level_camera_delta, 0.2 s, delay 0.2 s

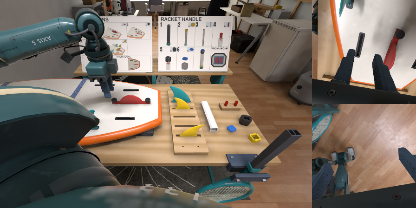R 572 180 -39, 0 100 0, 78 0 -63, 110. L -166 295 384, 0 100 -1, 0 1 100, 30. Base. Head 39 43. Camera 507, 0 68 73, 100 0 0

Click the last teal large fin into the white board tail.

R500500500 L594514546500500500500 B500500500
